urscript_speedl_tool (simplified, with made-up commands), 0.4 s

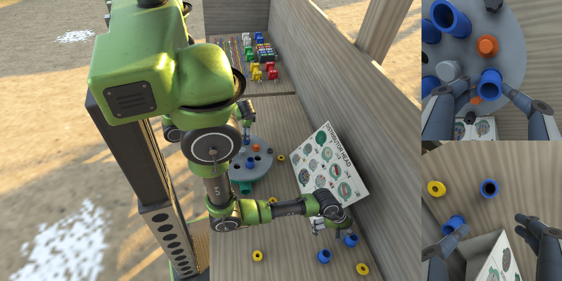R 406 951 370, 1 100 1, -97 1 24, 79, tips 0 -49 145, 12 48 147, -12 48 147. L 133 907 902, 0 100 -4, 23 4 97, 29, tips 0 22 143, 12 -24 146, -12 -24 146. Base. Camera 1888, -5 72 69, 100 7 0

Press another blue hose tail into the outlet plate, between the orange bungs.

right: speedl(in_tool([0.000, 0.000, 0.000, 0.00, 0.00, 0.00]), a=5)
right: rq_move(94)
right: set_thumb([0.000, 0.000, 0.000])
right: set_index([0.000, 0.000, 0.000])
right: set_middle([0.000, 0.000, 0.000])
left: speedl(in_tool([-0.002, 0.003, 0.025, 0.02, 0.00, 0.00]), a=5)
left: rq_move(226)
left: set_thumb([0.000, 0.000, 0.000])
left: set_index([0.000, 0.000, 0.000])
left: set_middle([0.000, 0.000, 0.000])
set_base([0.000, 0.000, 0.000])
